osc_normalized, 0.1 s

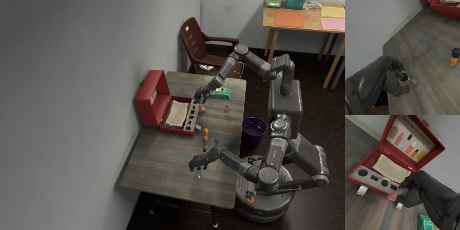R 540 -116 907, 0 0 -100, 99 -11 0, 18, tips 15 29 125, 21 60 126, 4 64 125, -13 56 121, -27 58 109. L 465 374 823, 0 1 -100, -100 0 0, 49, tips 15 -15 124, 21 -79 125, 4 -78 125, -13 -79 122, -28 -81 109. Base. Camera 335 1354 2257, 19 -68 -71, -97 -24 -4

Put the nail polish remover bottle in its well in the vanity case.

[0.070, -0.023, -0.003, -0.003, -0.002, 0.033, 0.93, 0.004, 0.011, -0.004, 0.002, -0.006, -0.003, 0.000, 0.000, 0.000, 0.000, 0.000, 0.000, 0.000, 0.000, 0.000, 0.000, 0.000, 0.000, 0.000, 0.000, 0.000, -0.02, 0.000, 0.000, 0.000, 0.000, 0.000, 0.000, 0.000, 0.000, 0.000, 0.000, 0.000, 0.000, 0.000, 0.000, 0.000, 0.000, 0.000, 0.000]
